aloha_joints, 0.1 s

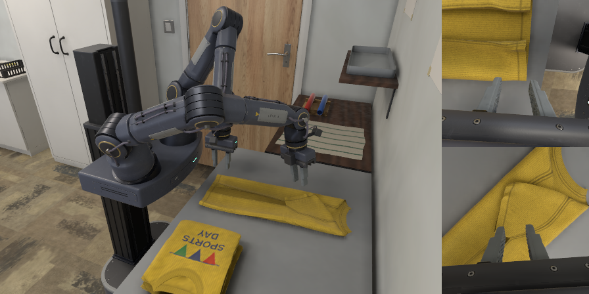R joints -7 65 35 68 -62 66 -1, 593 22 104, 19 0 -98, 82 -56 16, 30. L joints -22 36 12 130 -45 35 -16, 296 54 74, 0 0 -100, -100 0 0, 40. Torso joints 479. Base. Camera 685 -853 693, -35 80 -48, 92 39 -1
[-0.383, 0.625, 0.210, 2.262, -0.784, 0.615, -0.277, 0.36, -0.122, 1.141, 0.615, 1.190, -1.087, 1.156, -0.009, 0.27, 0.479, 0.000, 0.000, 0.000]

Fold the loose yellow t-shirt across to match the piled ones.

[-0.384, 0.625, 0.210, 2.262, -0.784, 0.615, -0.276, 0.36, -0.050, 1.043, 0.644, 1.339, -1.055, 1.163, -0.092, 0.31, 0.479, 0.000, 0.000, 0.000]
